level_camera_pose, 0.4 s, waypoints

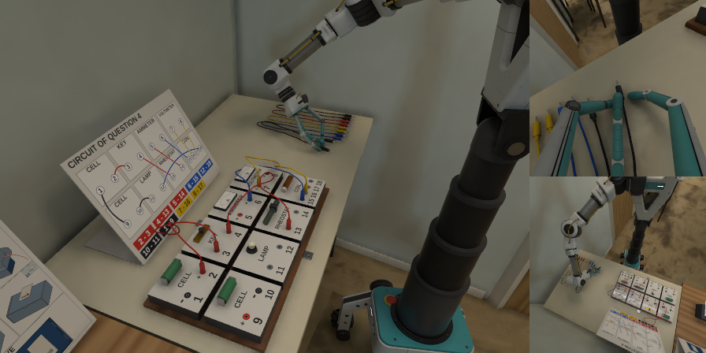R 206 703 1119, 57 70 -43, -82 53 -21, 20, tips 0 -2 198, 23 13 199, 18 -10 178. Base. Camera 711, 0 60 80, 100 0 0
R552676530557570457418553479020t500500500i500500500m500500500 B500500500

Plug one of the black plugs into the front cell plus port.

R552671535558570459419553476020
